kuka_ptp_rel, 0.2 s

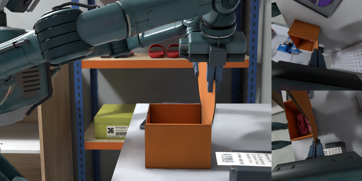R joints 109 33 -95 55 -57 92 -62, 585 -196 209, 1 42 -91, 100 -3 0, 2. L joints 95 37 -77 61 125 -84 -61, 586 155 196, 2 -71 -71, 100 3 0, 2. Torso joints 244. Base. Camera 477 -1039 346, -7 98 -17, 100 7 -1

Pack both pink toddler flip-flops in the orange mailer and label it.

R: PTP_REL {A1 1.42, A2 3.95, A3 -0.92, A4 8.35, A5 -1.46, A6 -5.03, A7 11.84}
R: GRIP(0.3)
L: PTP_REL {A1 0.01, A2 5.88, A3 -0.63, A4 11.97, A5 -3.28, A6 8.31, A7 11.99}
L: GRIP(0.0)
